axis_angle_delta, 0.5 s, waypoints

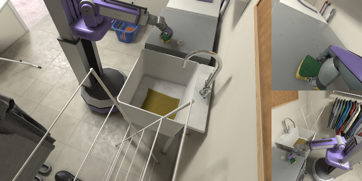R 572 277 330, -8 7 -99, 66 75 0, 44, tips 17 12 123, 21 71 123, 4 72 123, -13 68 120, -28 67 108. Camera 754 -923 1261, -20 51 -84, 93 36 0

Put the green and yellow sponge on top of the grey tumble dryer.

position: 0.0 0.0 -0.6; rotation: -0.14 -0.91 0.38 0.2; gripper: 4.0; thumb: -0.2 0.2 -0.1; index: 0.0 0.4 0.0; middle: 0.0 0.5 0.0; ring: 0.1 0.4 0.1; little: -0.1 0.6 0.0
